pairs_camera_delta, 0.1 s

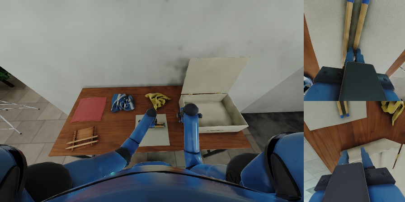R 218 128 763, 2 36 93, -4 -93 36, 40. L -4 223 895, 0 60 80, 4 80 -60, 11. Base. Camera 874, 0 -60 -80

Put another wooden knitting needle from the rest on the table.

R: position x=+0 y=+0 z=+0 | L: position x=-1 y=+3 z=+4 grip=-3 | base forward=+0 left=+0 turn_left=+0.0
